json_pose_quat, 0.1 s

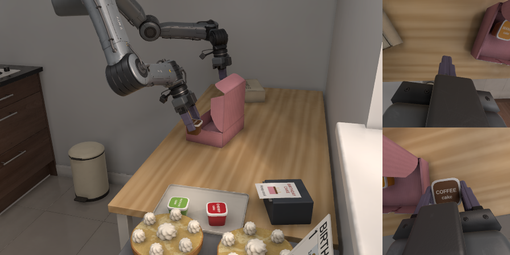R 356 -150 114, 36 -22 -91, -53 -85 0, 60. L 573 212 163, 11 -9 -99, -64 -77 0, 0. Base. Camera 110 -1399 648, 17 90 -39, 98 -19 -2
{"right": {"position": [0.356, -0.150, 0.114], "rotation": [0.059, 0.939, -0.269, 0.207], "gripper": 0.060}, "left": {"position": [0.573, 0.212, 0.163], "rotation": [0.024, 0.938, -0.339, 0.070], "gripper": 0.000}, "base": [0.000, 0.000, 0.000]}

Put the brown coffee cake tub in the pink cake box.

{"right": {"position": [0.381, -0.107, 0.114], "rotation": [0.067, 0.928, -0.305, 0.205], "gripper": 0.057}, "left": {"rotation": [0.023, 0.938, -0.339, 0.069]}}
